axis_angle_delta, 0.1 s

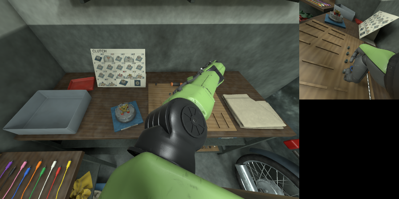R 18 -682 59, -2 15 -99, 97 25 2, 12, tips 17 28 107, 17 66 108, 7 43 74, -10 40 66. Base. Head -66 52. Camera 80 -69 629, 25 -56 -79, -91 -41 0

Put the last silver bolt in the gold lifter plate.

position: 0.0 0.0 -1.6; rotation: 0.89 0.05 0.45 0.2; thumb: 0.0 0.1 0.0; index: 0.0 0.0 0.0; middle: 0.0 0.0 0.0; ring: 0.0 0.0 0.0
base: 0.0 0.0 0.0
